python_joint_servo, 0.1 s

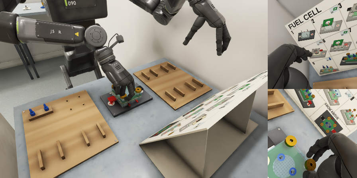R joints 79 27 -97 96 45 -59 64, 516 -33 61, -1 -1 -100, 94 33 -1, 27, tips 15 25 124, 24 68 126, 6 67 125, -10 42 59, -21 40 53. L joints 66 23 -37 82 25 -100 44, 618 224 235, 0 -1 -100, -94 -33 0, 96, tips 15 12 123, 21 -106 124, 4 -106 125, -13 -107 122, -28 -105 102. Torso joints 356. Base. Camera 889 -249 446, -63 45 -64, 56 83 3
right.servo_j([1.383, 0.471, -1.695, 1.684, 0.790, -1.037, 1.120])
right.gripper.move(0.027)
right.move_thumb(0.015, 0.025, 0.124)
right.move_index(0.024, 0.068, 0.126)
right.move_middle(0.006, 0.067, 0.125)
right.move_ring(-0.010, 0.042, 0.059)
right.move_little(-0.021, 0.040, 0.053)
left.servo_j([1.156, 0.409, -0.644, 1.423, 0.443, -1.747, 0.767])
left.gripper.move(0.096)
left.move_thumb(0.015, 0.012, 0.123)
left.move_index(0.021, -0.106, 0.124)
left.move_middle(0.004, -0.106, 0.125)
left.move_ring(-0.013, -0.107, 0.122)
left.move_little(-0.028, -0.105, 0.102)
torso.move(0.356)
base.move(0.000, 0.000, 0.000)

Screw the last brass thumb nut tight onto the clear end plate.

right.servo_j([1.442, 0.519, -1.760, 1.620, 1.076, -0.754, 0.611])
right.move_thumb(0.015, 0.026, 0.124)
right.move_ring(-0.010, 0.041, 0.064)
right.move_little(-0.022, 0.039, 0.056)
left.servo_j([1.157, 0.408, -0.644, 1.423, 0.443, -1.748, 0.766])
left.move_ring(-0.013, -0.106, 0.122)
